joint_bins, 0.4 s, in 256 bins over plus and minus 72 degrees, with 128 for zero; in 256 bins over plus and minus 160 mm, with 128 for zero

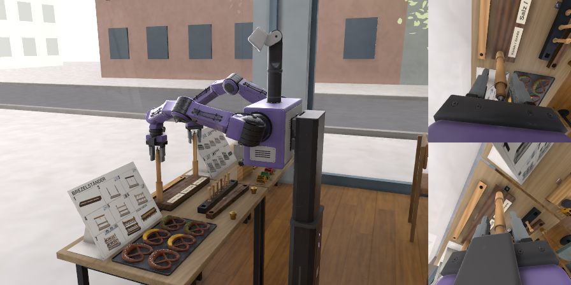R joints 121 -3 -23 65 43 -71 43, 620 -349 259, 0 0 -100, -71 -70 0, 46. L joints 107 3 53 54 101 86 -76, 621 51 259, 0 0 -100, -100 0 0, 46. Torso joints 826. Base. Camera -390 1585 792, 40 -88 -24, -91 -41 -1

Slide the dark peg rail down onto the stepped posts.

132 128 128 128 128 124 130 126 130 129 128 129 128 130 128 126 128 128 128 128
